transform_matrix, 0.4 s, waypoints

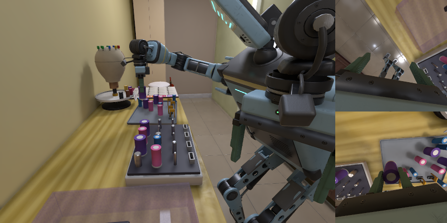R 528 -384 189, 1 -1 -100, -15 -99 1, 39. L 404 331 219, 0 0 -100, 47 -88 0, 110. Base. Camera 619 498 414, -23 -90 -38, -97 26 -2
right matrix: 0.989 -0.151 0.006 0.528 -0.151 -0.989 -0.010 -0.384 0.007 0.009 -1.000 0.189; gripper: 0.039
left matrix: 0.880 0.475 0.004 0.404 0.475 -0.880 0.003 0.331 0.005 0.000 -1.000 0.219; gripper: 0.110
base: 0.000 0.000 0.000

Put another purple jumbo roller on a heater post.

right matrix: 0.980 -0.200 0.005 0.536 -0.200 -0.980 -0.006 -0.223 0.006 0.005 -1.000 0.185; gripper: 0.036
left matrix: 0.880 0.475 0.004 0.404 0.475 -0.880 0.002 0.331 0.005 0.000 -1.000 0.219
